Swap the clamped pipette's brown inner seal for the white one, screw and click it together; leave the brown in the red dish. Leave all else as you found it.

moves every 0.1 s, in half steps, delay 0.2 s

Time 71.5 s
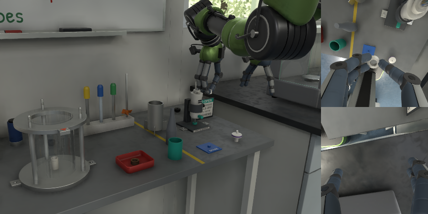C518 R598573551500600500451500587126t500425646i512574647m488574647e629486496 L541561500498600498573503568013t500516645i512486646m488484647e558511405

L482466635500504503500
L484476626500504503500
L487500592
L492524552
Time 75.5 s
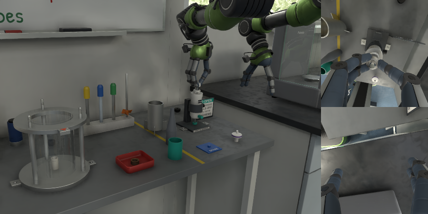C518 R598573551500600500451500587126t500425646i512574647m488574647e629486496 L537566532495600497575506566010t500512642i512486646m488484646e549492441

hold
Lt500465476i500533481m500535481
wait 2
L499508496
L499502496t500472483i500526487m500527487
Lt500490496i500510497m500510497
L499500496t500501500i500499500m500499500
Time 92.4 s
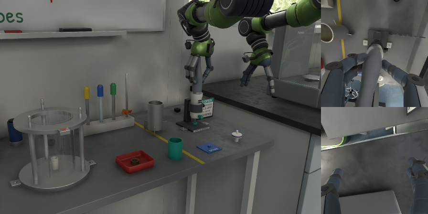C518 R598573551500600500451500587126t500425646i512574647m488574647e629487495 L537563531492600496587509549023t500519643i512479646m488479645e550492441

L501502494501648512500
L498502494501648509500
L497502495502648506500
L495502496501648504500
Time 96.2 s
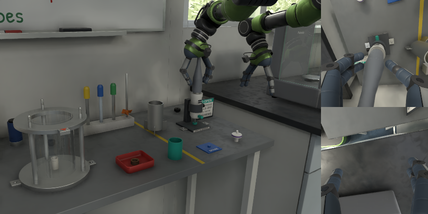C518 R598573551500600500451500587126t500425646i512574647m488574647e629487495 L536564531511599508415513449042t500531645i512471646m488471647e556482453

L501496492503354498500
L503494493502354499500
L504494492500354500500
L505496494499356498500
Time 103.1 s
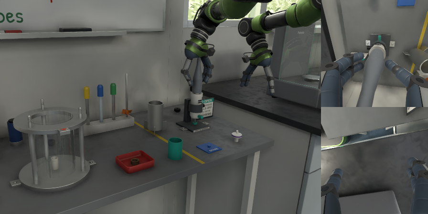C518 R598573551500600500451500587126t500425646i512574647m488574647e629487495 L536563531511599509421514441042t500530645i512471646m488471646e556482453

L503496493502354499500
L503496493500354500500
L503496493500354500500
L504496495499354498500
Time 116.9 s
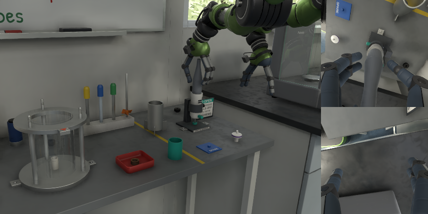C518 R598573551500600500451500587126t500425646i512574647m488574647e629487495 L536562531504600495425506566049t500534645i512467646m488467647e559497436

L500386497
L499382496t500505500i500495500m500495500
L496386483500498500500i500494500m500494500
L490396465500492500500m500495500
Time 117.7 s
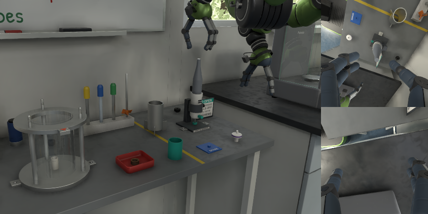C518 R598573551500600500451500587126t500425646i512574647m488574647e629487495 L533530523504600497420505559059t500539645i512462646m488462646e558500432

L455498363499454498500
L455502363499454498500
L456508365498454501500
L457514369498452501500
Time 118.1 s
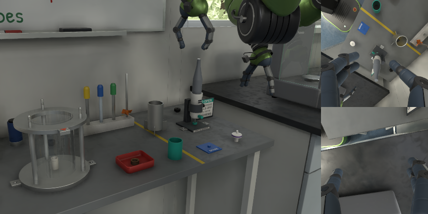C518 R598573551500600500451500587126t500425646i512574647m488574647e629487495 L527529504506600498409506540059t500539645i512462646m488462646e558505422

L461526378498450501500
L464538390500452500500
L470552406500460500500
L475564420498472501500
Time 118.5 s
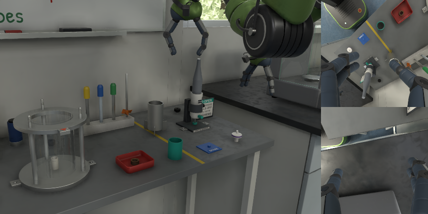C518 R598573551500600500451500587126t500425646i512574647m488574647e629487495 L520532483506600500401506514059t500539645i512462646m488462646e558510408

L481578435
L484588450
L489594464
L493598476500500500500
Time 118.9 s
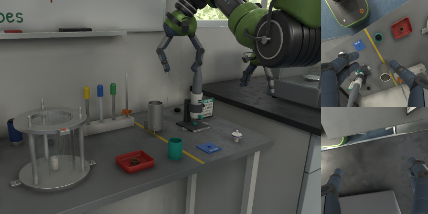C518 R598573551500600500451500587126t500425646i512574647m488574647e629487496 L516542471506600500400506498059t500539645i512462646m488462646e561513396

L498600487
L500602493
L502602496
L500602497
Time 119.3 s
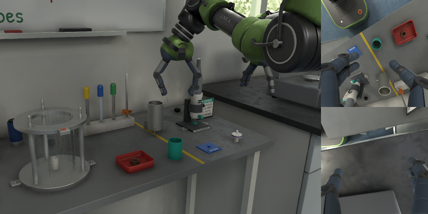C518 R598573551500600500451500587126t500425646i512574647m488574647e629486496 L515561467506600500400506498059t500539645i512462646m488462646e564514388

L502602499
L502600499
L502588499
L500572497
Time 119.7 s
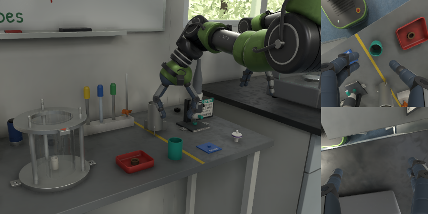C518 R598573551500600500451500587126t500425646i512574647m488574647e629486496 L515576467506600500400506498059t500539645i512462646m488462646e564514388

L500544497
L500522497
hold
hold
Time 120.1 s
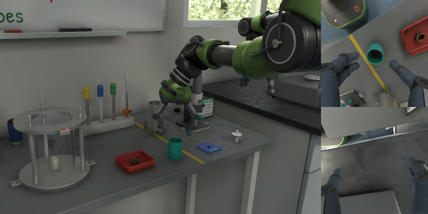C518 R598573551500600500451500587126t500425646i512574647m488574647e629487496 L515587467506600500400506498059t500539645i512462646m488462646e563514389

hold
L500520497
L499540498
L499554498
L502552499
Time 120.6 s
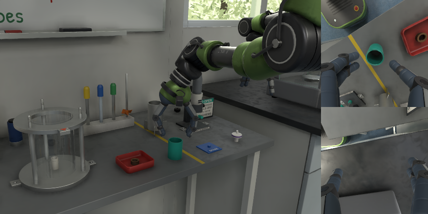C518 R598573551500600500451500587126t500425646i512574647m488574647e629486496 L515589467506600500400506498059t500539645i512462646m488462646e563514390

L502534499
L502518499
hold
L500500497
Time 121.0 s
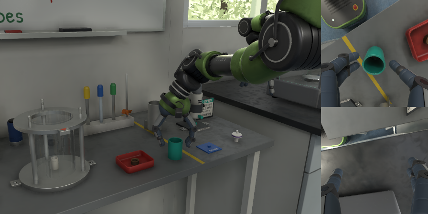C518 R598573551500600500451500587126t500425646i512574647m488574647e629486496 L515597467506600500400506498059t500539645i512462646m488462646e562513391

hold
hold
Lt500492500i500508500m500508500
Lt500488500i500512500m500512500
Lt500488500i500512500m500512500
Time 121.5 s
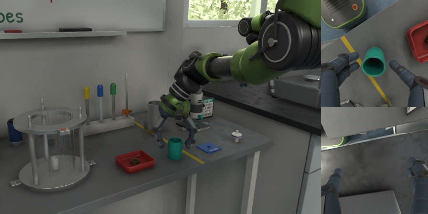C518 R598573551500600500451500587126t500425646i512574647m488574647e629487496 L515597467506600500400506498059t500539645i512462646m488462646e562513392

Lt500490500i500511500m500511500
Lt500490497i500508498m500508498
Lt500474489i500519494m500520493
Lt500460478i500531487m500532486
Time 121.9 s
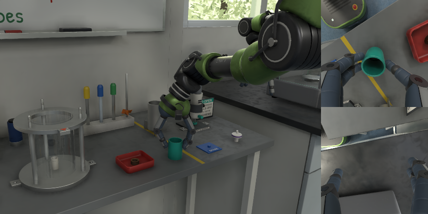C518 R598573551500600500451500587126t500425646i512574647m488574647e629486496 L515597467506600500400506498037t500528646i512473647m488473647e562513392

Lt500459476i500534485m500535484
Lt500460477i500536485m500537484
Li500536484
hold
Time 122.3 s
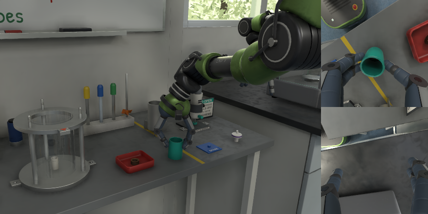C518 R598573551500600500451500587126t500425646i512574647m488574647e629486496 L515597467506600500400506498033t500524643i512474646m488473646e562513392

hold
L502476499
L502450499
L502418499
L500396497
L500384497
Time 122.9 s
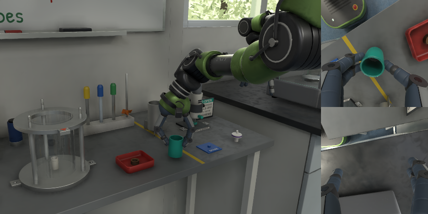C518 R598573551500600500451500587126t500425646i512574647m488574647e629487496 L515595467506600500400506498033t500524643i512474646m488473646e563513391

L500380497
L502378499
L502378499
L503378500
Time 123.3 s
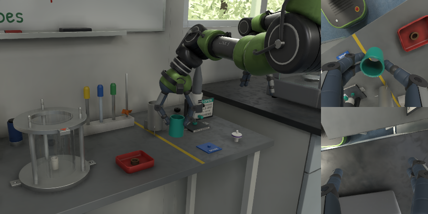C518 R598573551500600500451500587126t500425646i512574647m488574647e629486496 L514574467505600500400505498033t500524643i512474646m488473646e564514387

L503378505
L506380513
L510382525
L515388538
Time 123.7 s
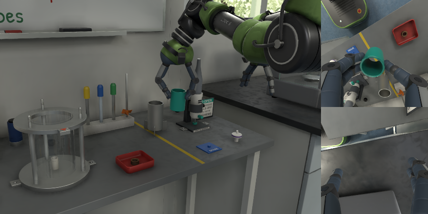C518 R598573551500600500451500587126t500425646i512574647m488574647e629486496 L515557467505600501400505498033t500524643i512474646m488473646e563514389

L520394557499504498500
L525406578499510498500
L532416597500518500500
L539436614500524500500
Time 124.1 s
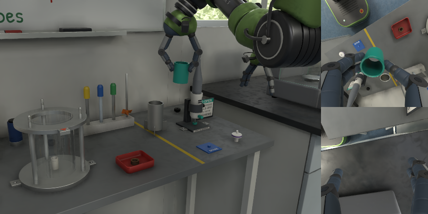C518 R598573551500600500451500587126t500425646i512574647m488574647e629486496 L517536474506600500400506499033t500524643i512474646m488473646e559512401

L544454625500526500500
L546472631502524499500
L546484634502522499500
L547490636502522499500t500461479m500537483
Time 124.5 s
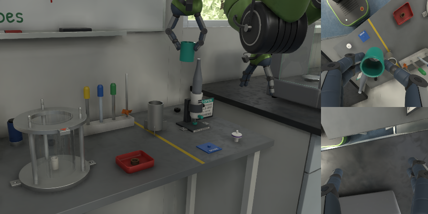C518 R598573551500600500451500587126t500425646i512574647m488574647e629487495 L523526493506600499401506512033t500524643i512474646m488473646e557507419

L546494634502522499500
L546498634502522499500
L543506627503520500500
L532524590503516500500
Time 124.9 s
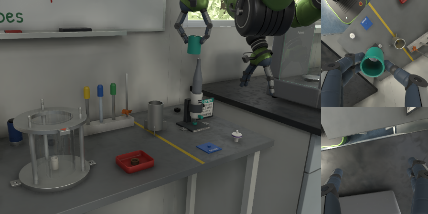C518 R598573551500600500451500587126t500425646i512574647m488574647e629487495 L530525516506600498403506524033t500524643i512474646m488474646e558498435

L518538551
L507534517
L501520502
hold
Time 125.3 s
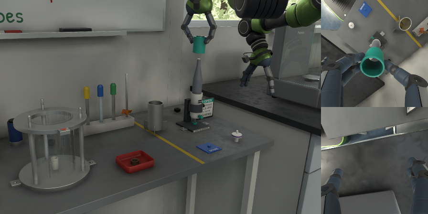C518 R598573551500600500451500587126t500425646i512574647m488574647e629487495 L535528530506600497405506532033t500524643i512474646m488474646e559493442

hold
hold
hold
L499518498
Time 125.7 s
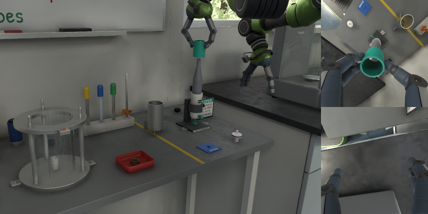C518 R598573551500600500451500587126t500425646i512574647m488574647e629487495 L535531531506600498406506532033t500524643i512474646m488474646e559493442

L499538498499500498500
L500564497498500497500
L499578498498498494500
L500586497
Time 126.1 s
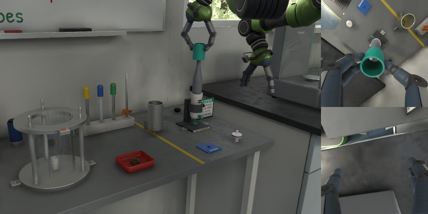C518 R598573551500600500451500587126t500425646i512574647m488574647e629487495 L535536531506600498406507532033t500524643i512474646m488474646e559493442

L499584498
L499580496
L499576496
L499568496
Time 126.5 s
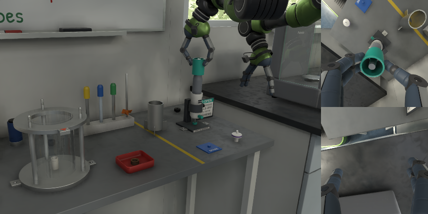C518 R598573551500600500451500587126t500425646i512574647m488574647e629487495 L535548531509600497406509531033t500524643i512474646m488474646e558493441

L500558497
L500546497
L500538497
L500530497
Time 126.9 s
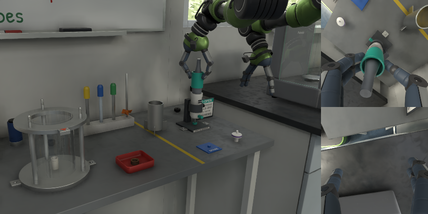C518 R598573551500600500451500587126t500425646i512574647m488574647e629487495 L535561531509600497405509531033t500524643i512474646m488474646e558493442

L500526497
L500522497
L500528497
L499532496
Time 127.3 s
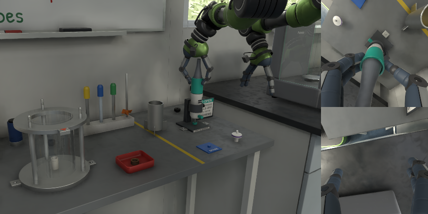C518 R598573550500600500451500587126t500425646i512574647m488574647e629487495 L535564531508600498406509532033t500524643i512474646m488473646e558492442

L499536496t500460477i500535485m500536485
hold
L499534496
hold
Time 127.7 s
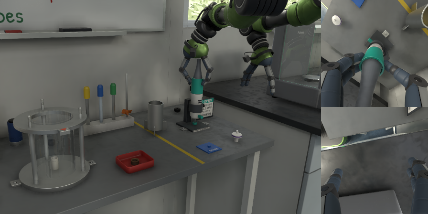C518 R598573550500600500451500587126t500425646i512574647m488574647e629486496 L535565531508600498406509532033t500523643i512473646m488473646e558492443

hold
Lt500464479
hold
L504522495
L504508495
L504498495
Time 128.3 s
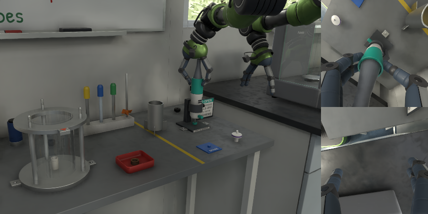C518 R598573550500600500451500587126t500425646i512574647m488574647e629486496 L535565532509600498406509532033t500521641i512471646m488471646e558491444

L504492495
L504492495
hold
hold
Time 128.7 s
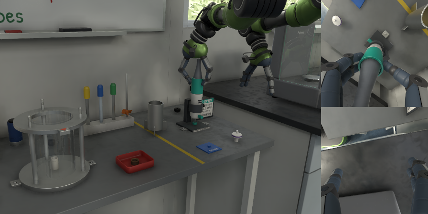C518 R597573551500600500451500587126t500425646i512574647m488574647e629487496 L535565532509600497406509531033t500522642i512471646m488471646e558493442

L503492498
hold
hold
L503496498
L503500498t500471486i500529490m500529490
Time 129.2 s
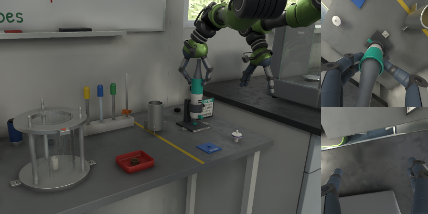C518 R598573551500600500451500587126t500425646i512574647m488574647e629487495 L535564531509600497405509531033t500522642i512472646m488472646e558493442

L503500498500502500500t500489497i500510498m500511498
Lt500501500i500499500m500499500
Lt500502500i500498500m500498500
L500502497t500502500i500497500m500497500
Lt500503500i500496500m500496500
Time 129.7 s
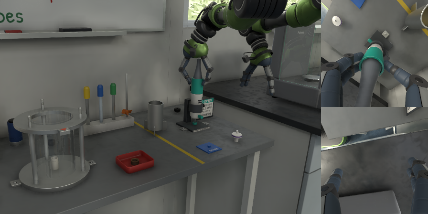C518 R598573551500600500451500587126t500425646i512574647m488574647e629487495 L535564531508600497406509532038t500525643i512470646m488470647e558493442

Lt500510502i500493500m500493500
Lt500513503
Lt500509502i500496500m500496500
Lt500504501
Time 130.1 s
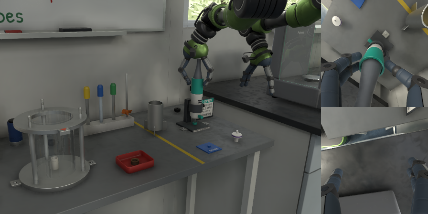C518 R598573551500600500451500587126t500425646i512574647m488574647e629487495 L535565531509600497406509532052t500534644i512464646m488465647e558493442

L500494497
L500478497
L500456497
L500430497
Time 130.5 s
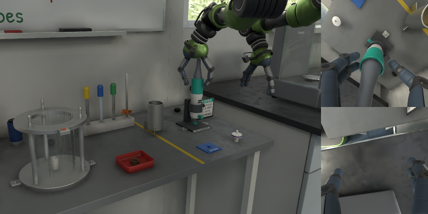C518 R598573551500600500451500587126t500425646i512574647m488574647e629487495 L535564531509600497406509532057t500538645i512463646m488463647e558493442

L500410497t500504500i500496500m500496500
L500398497t500513500i500487500m500487500
L501394494t500521500i500480500m500480500
L503396483t500518500i500482500m500482500
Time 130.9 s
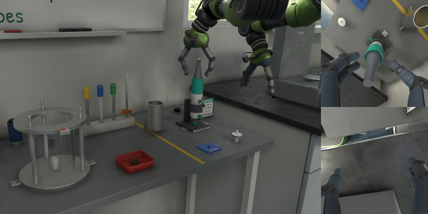C518 R598573551500600500451500587126t500425646i512574647m488574647e629487495 L535551531508600497406509532065t500542645i512459647m488459647e558494441

L506402467
L513426435
L519450406500500503500
L526474384
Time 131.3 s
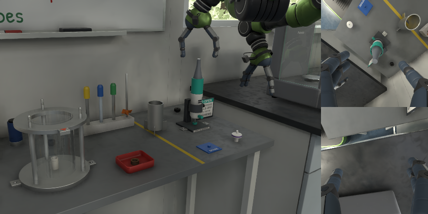C518 R598573551500600500451500587126t500425646i512574647m488574647e629487495 L536537529508600498406509532099t500559645i512442647m488443647e559495440

L526484377501500504500
L524490388
L519492409
L512496440
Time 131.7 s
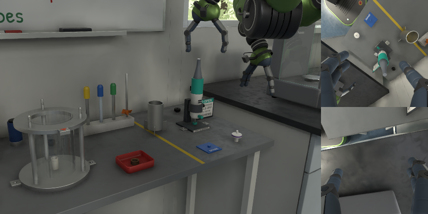C518 R598573551500600500451500587126t500425646i512574647m488574647e629487495 L540532509506600498406506532100t500559645i512442647m488442647e562505423

L505498469498500501500
hold
hold
hold
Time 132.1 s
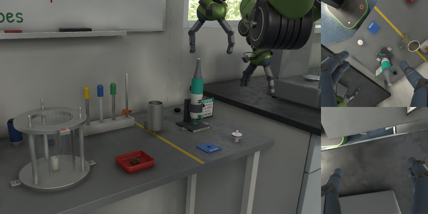C518 R598573551500600500451500587126t500425646i512574647m488574647e629487496 L541531502506600498406506532100t500559645i512442647m488442647e563507417

hold
hold
hold
hold
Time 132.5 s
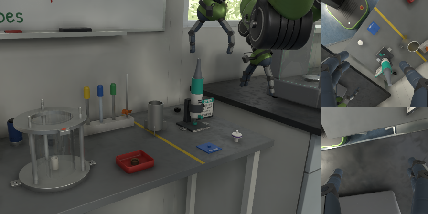C518 R598573551500600500451500587126t500425646i512574647m488574647e629487495 L542531502506600498406506532100t500559645i512442647m488442647e563507417

hold
hold
hold
hold
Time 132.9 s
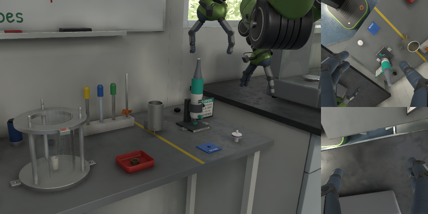C518 R598573551500600500451500587126t500425646i512574647m488574647e629487495 L542531502506600498406506532100t500559645i512442647m488442647e563507417

done
